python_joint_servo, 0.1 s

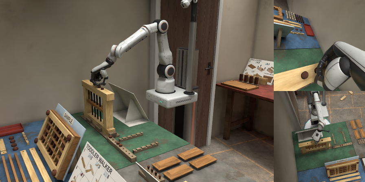R joints -1 5 114 151 -47 -95, 621 -74 1093, 1 0 -100, 71 -70 1, 0, tips 24 57 153, 27 73 155, 10 62 98, -14 57 87, -30 56 79. Torso joints 577. Base. Camera 1351 1583 1595, -52 -81 -29, -84 54 0
arm.servo_j([-0.011, 0.091, 1.983, 2.632, -0.825, -1.656])
arm.gripper.move(0.000)
arm.move_thumb(0.024, 0.057, 0.153)
arm.move_index(0.027, 0.073, 0.155)
arm.move_middle(0.010, 0.062, 0.098)
arm.move_ring(-0.014, 0.057, 0.087)
arm.move_little(-0.030, 0.056, 0.079)
torso.move(0.577)
base.move(0.000, 0.000, 0.000)

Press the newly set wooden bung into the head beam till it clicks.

arm.servo_j([-0.012, 0.106, 1.997, 2.612, -0.809, -1.640])
arm.move_thumb(0.026, 0.066, 0.150)
arm.move_index(0.029, 0.064, 0.152)
arm.move_middle(0.009, 0.062, 0.094)
arm.move_ring(-0.015, 0.058, 0.083)
arm.move_little(-0.029, 0.057, 0.076)
torso.move(0.576)
